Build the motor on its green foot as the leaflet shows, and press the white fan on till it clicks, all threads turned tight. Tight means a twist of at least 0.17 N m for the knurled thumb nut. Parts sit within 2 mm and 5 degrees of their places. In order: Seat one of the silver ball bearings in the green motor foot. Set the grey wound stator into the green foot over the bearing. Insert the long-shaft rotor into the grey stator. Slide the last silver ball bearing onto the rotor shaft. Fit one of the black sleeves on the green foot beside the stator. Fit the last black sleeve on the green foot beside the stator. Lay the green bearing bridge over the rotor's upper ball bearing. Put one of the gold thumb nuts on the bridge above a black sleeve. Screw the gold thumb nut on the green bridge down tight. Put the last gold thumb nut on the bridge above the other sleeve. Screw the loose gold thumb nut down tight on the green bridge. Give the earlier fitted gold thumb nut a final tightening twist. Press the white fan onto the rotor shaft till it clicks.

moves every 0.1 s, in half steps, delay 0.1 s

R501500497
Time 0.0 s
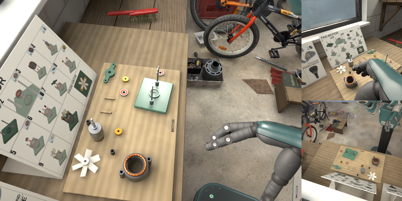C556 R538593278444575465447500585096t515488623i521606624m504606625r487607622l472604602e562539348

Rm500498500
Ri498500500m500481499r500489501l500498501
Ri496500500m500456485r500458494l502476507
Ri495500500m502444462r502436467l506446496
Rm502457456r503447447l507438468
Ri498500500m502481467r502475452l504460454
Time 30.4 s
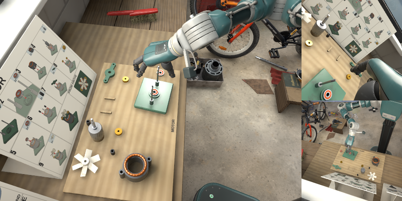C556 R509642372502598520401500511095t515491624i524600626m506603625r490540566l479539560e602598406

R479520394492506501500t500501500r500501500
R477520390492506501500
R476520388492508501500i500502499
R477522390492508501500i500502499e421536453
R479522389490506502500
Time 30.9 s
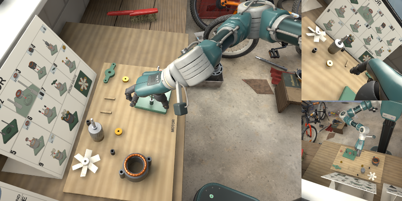C556 R503647345502599512402500518092t515492624i523596627m506602625r490540566l479539560e584608397

R479520389490506502500i500502499
R479522389492508501500i500502499
R477520390492508501500
R477520397492506501500i500502499e441530429
R480518408493506503500i501503499e454524437
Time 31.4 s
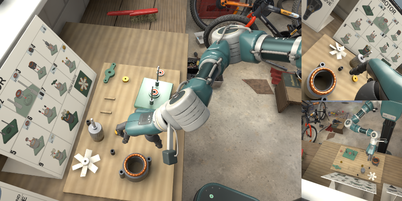C556 R497653316501600504403500524090t515492624i523593628m506602625r490540566l479539560e565618380

R486512432494504502500i501504499e467516453
R494508455496502502500
R498502479498502501500
hold
Ri500504499
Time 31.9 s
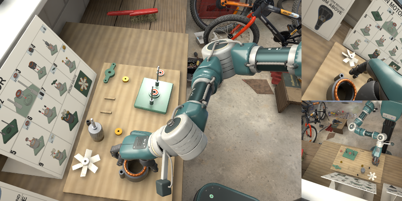C556 R494656304500600500404500527090t515492624i523592628m506602625r490540566l479539560e557623369

hold
hold
R499508503500504500500
R499518507500508500500
R498528510500510500500
R498532505500508500500
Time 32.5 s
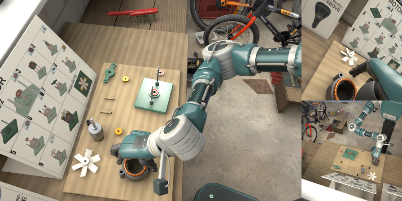C556 R494658305500600500405500530090t515492624i523593628m506602625r490540566l479539560e558623369

R499534503
R501536497
R501530497
R501524497
Ri500503499
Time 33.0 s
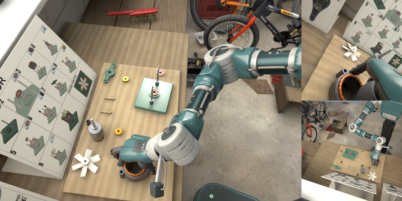C556 R494667306500600500406500533090t515492624i523593628m506602625r490540566l479539560e561627368

Ri500504499
R503500497i501509497
Ri501510496
Ri501510496
Ri500504498
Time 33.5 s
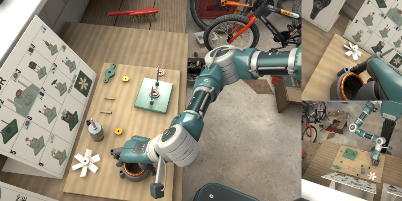C556 R494668306500600500405500533093t515492624i524599627m506602625r490540566l479539560e561628368

Rt500506500i500500499m500494500
R499500498i500499499
Ri500501499
R499498498t500505500i500503498m500495500
Rt500506500i500506498m500495500
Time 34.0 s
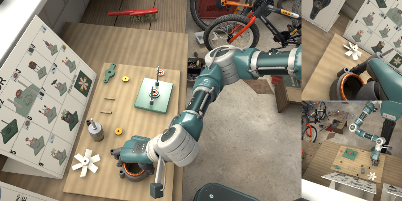C556 R494668306500600500406500533082t515498624i523595627m506596625r490540566l479539560e561628368

Rt500506500i501509497m500495500
Rt500501500m500495500
Rm500495500
Rm500495500
Rt500502500m500500501
Rt500513501i500499501m500496500r500500499l500500499
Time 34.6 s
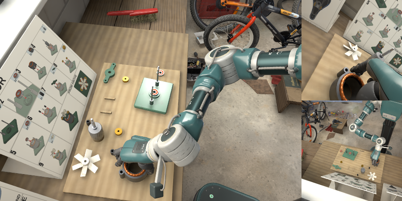C556 R493668306500600500405500533078t515501624i524600626m506588625r490540566l479539560e561628368

Rt501525500i499493502m500491499r500500497l500500497
Rt501532497i499488502m500485497
Rt501530497r500500497
Ri500493501m500483497r500500497l501501498
Ri500497501m500482497l501501498
Rr500500497l501501498
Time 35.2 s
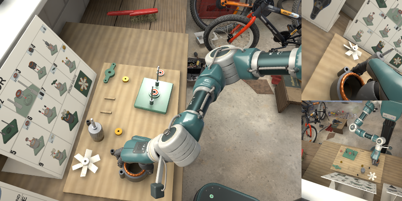C556 R494668306501600500405501533070t516506625i523591628m506589625r490540562l479540557e561628368

Rm500483497r500500497l500500498
hold
Rt500529497i500494501r500501497l500500498
hold
hold
R500484500r499501499l500501498
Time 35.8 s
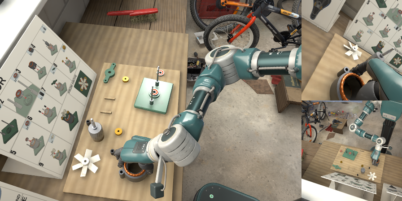C556 R494668306501600500405501533071t516505625i523593628m506589625r491541558l479540553e561628368

R499462503e490480507
R499430509501498502500e486466517
R507408521501494502500m500482497r500501499e491458530
R516418554503484501500t501525495i499493499m500482497e520456561
R522440582502472499500t501516495i499488497m500489499r500501499e551454585
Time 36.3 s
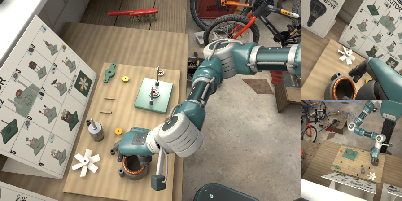C556 R494656308500600500405500531038t516528623i523588629m506574623r490542557l478541551e559622372

R526454596499468498500t499491503i501513497m500503503r500498510l500498509e574454592
R519472564497480499500t499491504i501516497m500501503
R508488523500492500500t499491504i501510498m500500502
Rt500500501i500501499
Rt500503500i500496500m500496500
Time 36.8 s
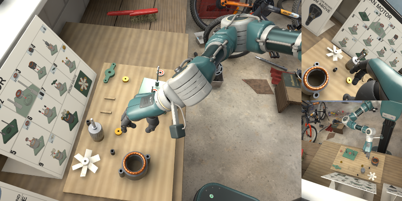C556 R498646326500600500401500513039t515528624i524595626m506570625r490540565l478539559e571614388

Rt500504500i500495500m500496500
Ri500496500m500496501
Ri500496500m500496500
Rt500503500i500495500m500495500
Rm500495500
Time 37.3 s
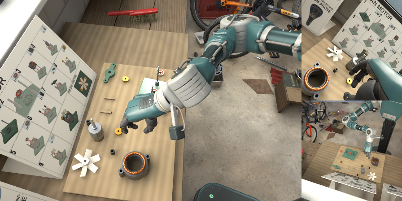C556 R498646325500600500401500513028t515533624i524589625m506563625r490540566l478539560e571614388

Rt500503500i500495500m500495500
Rt500503500i500495500m500495500
Ri500495500m500495500
Rt499503500i500495500m500495500
Rt499503500i500495500m500495500
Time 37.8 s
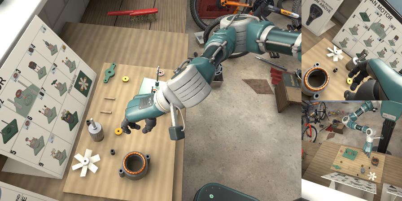C556 R498646325500600500401500513016t516537624i524581625m506556625r490540566l478539560e571614388

Rt500503500i500495500m500496500
Rt500504500i500495500
Rt500504500i500495500
Ri500495500
Rt500501500i500493500m500502500
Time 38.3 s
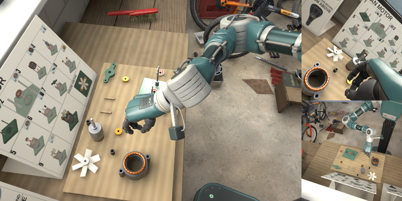C556 R498646325500600500401500513006t515541625i523573625m506551626r490540566l478539560e571614388

R499500494t500489500i500491500m500512500
R499504487500502500500t500483500i500499500m500517500
R497506484t500479500i500507500m500520500
R497506484500502500500t500480500i500515500m500519500
R496508480500504500500t500481500i500517500m500518500
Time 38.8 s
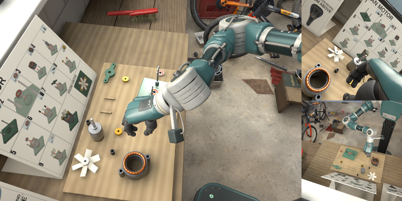C556 R497647323500600500401500514025t515527625i524568626m506567626r490540566l478539560e569615386

R495514472500506500500t500481500i500518500m500518500
R492518466500508500500t500481499i500518499m500518499
R491518465500508500500t500482499i500517499m500517499
R492518466500508500500
R495516467501506502500i500506500m500506500
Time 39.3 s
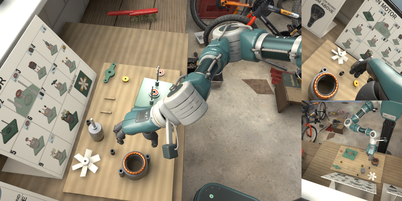C556 R496650317500600500402500519082t515498625i524596625m507595625r490540566l478539560e565618381

R493516468501506502500
R492516466500506500500
R494514470500506500500
R496510480
R498506486500504500500
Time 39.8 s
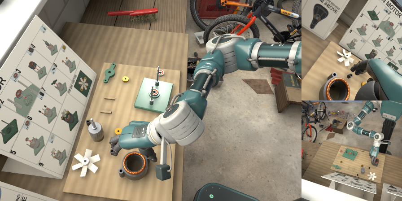C556 R493654309500600500403500525095t515492624i524602625m507601625r490540566l478539560e560622373

R499506487
R500504489
R499502494
hold
hold
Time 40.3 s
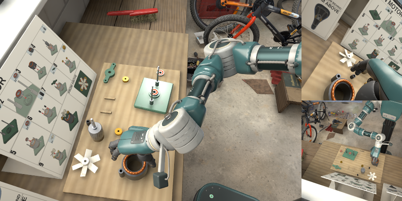C556 R493656307500600500404500526095t515492624i524602625m507601625r490540566l478539560e559623371

R501500497
R502512499500502500500
R502528499e505504502
R502540499
R502542499
R502540499
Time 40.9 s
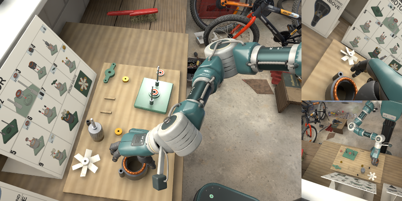C556 R493661307500600499404500527095t515492624i524602625m507601625r490540566l478539560e560624371

R503534497
R501518497
hold
R501500497
hold
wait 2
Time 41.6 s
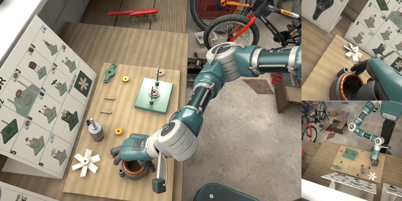C556 R493668307500600500404500527095t515492624i524602625m507601625r490540566l478539560e562627371

Rt500506500i500494500m500495500
hold
R498498496i500495500m500495500
Rt500505500i500495500m500495500
Rt500506500i500495500m500495500
Rt500506500i500495500m500495500
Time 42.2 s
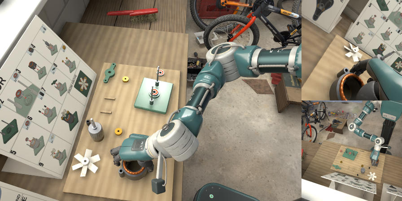C556 R493668307500600500404500527080t515499624i524593625m506594625r490540566l478539560e562627370

Rt500506500i500495500m500495500
R502500499t499500500i500495500m500495500
Rt500499500i500495500m500495500
Rt500509501m500497500
Rt501528499i499489500m500490499r500500498l501500498
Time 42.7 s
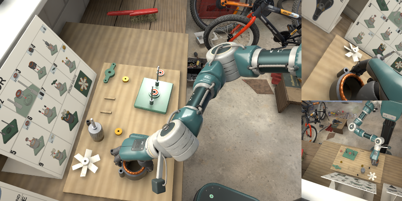C556 R493668307500600499404500527072t515501624i524588625m506588625r490540566l478539560e562627370

Rt502544493i499482499m499483497r500500497
Rt502547490i498478498m499479495l501500497
Ri498477498m499478495r500500497
Rr500500497l501500498
Rl501500498
Rr500500497l500500498
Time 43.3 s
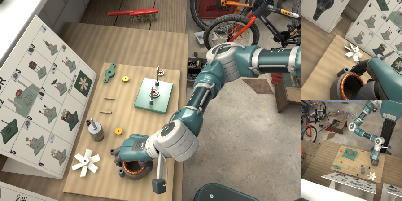C556 R493668307500600499404500527068t516505625i524588625m506588625r490540562l479539556e562627370

hold
Rr500501497l500500498
hold
Rr500501498l500501498
R499490498
R499474498
R500448504m500478496r499501499l500501499
R503416512501498502500e484462520
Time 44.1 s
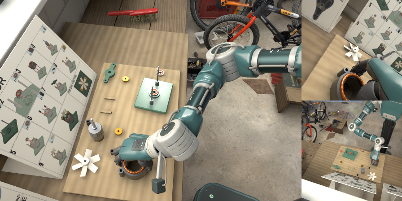C556 R493667307501600500404501527068t515505625i524588625m505588625r490541557l478540552e562627370

R512402534501490502500
R519414564501480502500r500501499l500501499
R525436589500472500500
R526446602500470500500
R526448602500470500500e586444583
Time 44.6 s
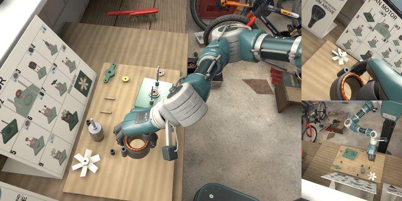C556 R496648320500600500401500515068t515506625i524588625m506589626r490543556l478542551e567617383

R526448597500470500500e588442573
R526450596500470500500e590442562
R526450597500470500500e589446551
R525450600500470500500e588446543
R525450600500470500500e581452533
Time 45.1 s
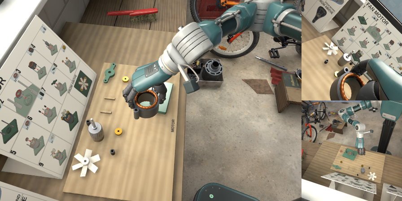C556 R503637346500600500401500488068t515506625i524588625m506589626r490543556l478542551e590603401

R525450598501470502500e573458523
R526450596501470502500e561464515
R522474582500470500500e545478509
R515514556500470500500e532496504
R510542528500472500500
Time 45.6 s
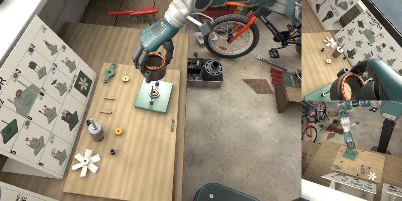C556 R509627372499600500407499462068t515506625i524588625m506589626r490543556l478542551e607593407

R506542508500480500500
R501524497500490500500
hold
R502496495
hold
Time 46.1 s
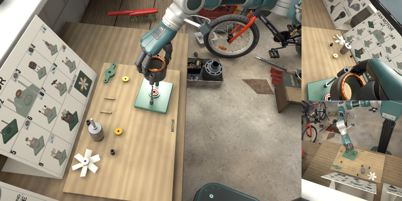C556 R509636376500600499414500449068t515506625i524588625m506589626r490543556l478542551e608595407

hold
R501492497
hold
R503496497503500501500
R505500496
R505502496504502500500
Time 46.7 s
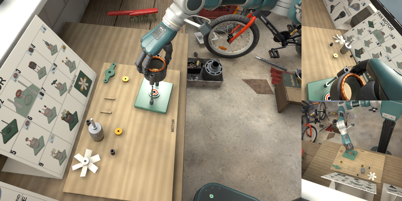C556 R510637376500600500414500449068t515506625i524588625m506589626r490543556l478542551e609595407

R505502496
R503502497
R503502497
R501500497t504544490i498476497m501477495
R501500497
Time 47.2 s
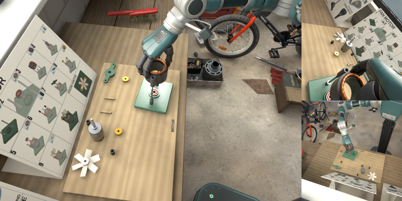C556 R510639376500600502414501450068t515506625i524588625m506589626r490543556l478542551e609596407

R501500497
R501500497
R502502495
R502502495
hold
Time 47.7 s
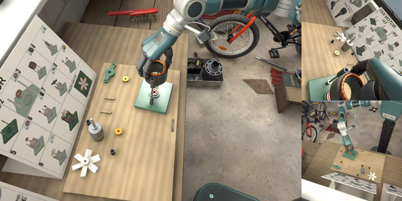C556 R510641376500600501414500450068t515506625i524588625m507589626r490543556l478542551e610596407

R501494497
hold
hold
R503506497
R503520497
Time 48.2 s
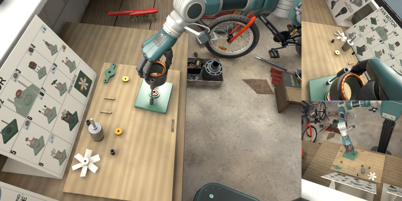C556 R510642376500600501414501450068t515506625i524588625m507589626r490543556l478542551e610597406

R503530497
R503534497
R502536495
R503536497
R503534497
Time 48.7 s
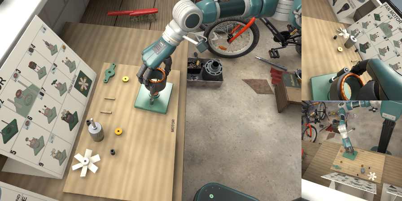C556 R510651376500600501414501450068t516506625i524588625m507589626r490543556l478542551e610600406

R503530497
R502522495
R501512497
R501506497
R502504495
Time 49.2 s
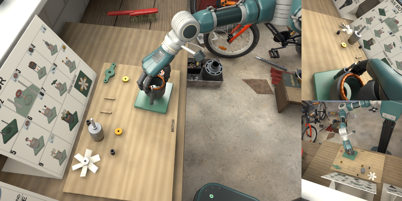C556 R510659376500600502414501450068t516506625i524588625m507589626r490543556l478542551e610602405

R502502495
R503502497500500500500
hold
hold
R501494497
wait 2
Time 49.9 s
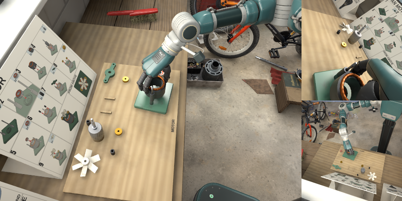C556 R510659376500600502413501450068t515506625i524588625m507589625r490543556l478542551e610603405

hold
R501492497
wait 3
R501498497t503532495i498483499m500484497
Rt501509500i499495500m500495500
Rt500499500i500501500m500501500
Rt500499500i500502500m500501500
Rt500499500i500502500m500502500
Rt500499500i500502500m500502500
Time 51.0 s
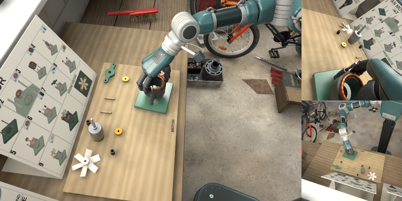C556 R510659376499600502414500450073t516503624i524590625m507590626r490543556l478542551e610603405

R503500497t500494500i500505500m500506500r500499502l500499501
Rt500492500i500509500m500509500r500499504l501498503
Rt500495500i499506500m500507500l501498506
Ri499501500m499502500r500499506l501499503
Rt499501500m499498499l500500502
Rt499501500r500500503l500500502
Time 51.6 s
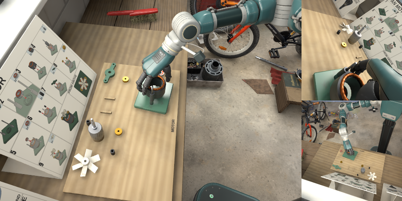C556 R510659376499600502414500450088t516496624i524598625m507599626r490541561l478540556e610603405

Rm500498500r500500502
Rt500501500r500500502
Rl500500502
Rr500500502
R500492496r500499501
R500480496
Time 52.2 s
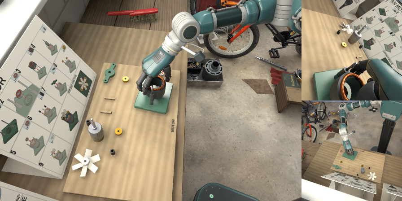C556 R510659376500600502414500450084t515497624i523596625m506596625r490541566l478540559e610603405

R501464497l501499501
R501450497
R501438497
R499436498
R499448498
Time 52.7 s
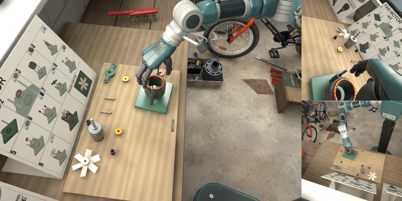C556 R510648376499600502414500450084t515497624i523596625m506596626r490540566l479539560e610600406

R501466497
hold
hold
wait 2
R500496496t500501500i500499500
R500484496t500506500i500494500m500494500
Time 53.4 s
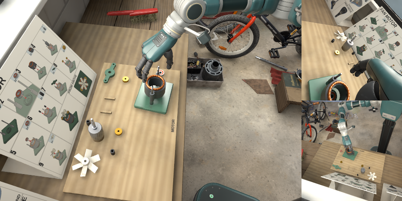C556 R510642376499600502413500450084t515497624i523596625m506596626r490540566l479539560e609598406

R498468496t500512500i500488500m500489500
R492462491496508500500t500512500i500488500m500488500
R479466481489516500500t500511500i500488500m500488500
R468482470485522500500t500511500i500488500m500488500
R459498465481526502500t500510500i500488500m500488500
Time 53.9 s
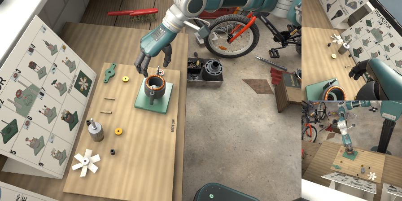C556 R508636374499600498411499455058t515510624i523583625m506584626r490540566l479539560e607597406

R456508462479530502500t500510500i500488500m500487500
R456510462477530503500t500509500i500489500m500489500
R456508462478530501500t500510500i500495500m500494500
R456508462478530501500t500502499m500497499e472518490
R456508462479532502500t501515496i499491498m500491497r500501498l500500498e472516490
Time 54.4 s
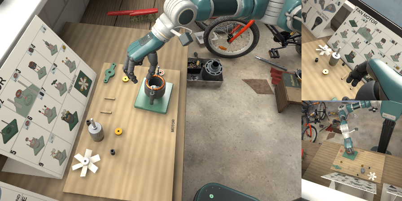C556 R497637365496598480403492479026t515524625i523566626m506566626r490540566l479539560e600602404

R457510462479532502500t500503500i500498500m500499500r500501500l500500499
R457508462479530502500t501511497i500495498m500495498r500500499
R457508462477530503500t499495502i501504501m500504501r500500501l500500501
R457510462479530502500t500497501m500502501
R457510462478532501500
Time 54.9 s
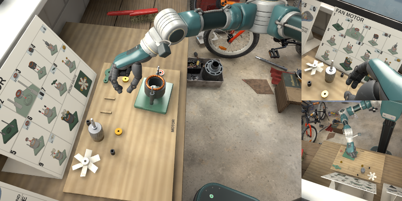C556 R485639355487592463401489508012t516535622i523561624m506561624r490540565l479539559e592608400

R457510462478532501500t500498501
R457510462479530502500
R459510461479530502500
R457510462479530502500
R457510462479530502500
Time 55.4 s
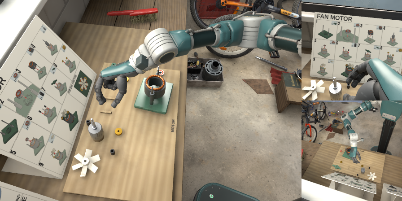C556 R473642345475584451407493536020t515529625i524564625m506564625r490540566l478539559e583617393

R459510461479530502500
R469506468483524501500
R479504476487516501500
R491500489494510501500
hold
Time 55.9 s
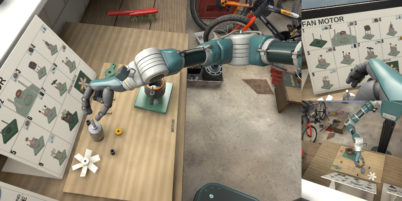C556 R463644337462575445417500556020t515529625i524564625m506564625r490540566l478539559e576626383

R501500497
hold
R500502496
R501508491
R500516489
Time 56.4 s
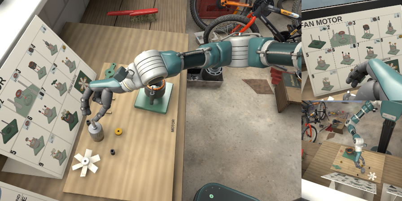C556 R463644336461574445419500558020t515529625i524564625m506564625r490540566l478539559e576627382

R499526492
R500532496
R501532497e506506498
R501526497
R501514497
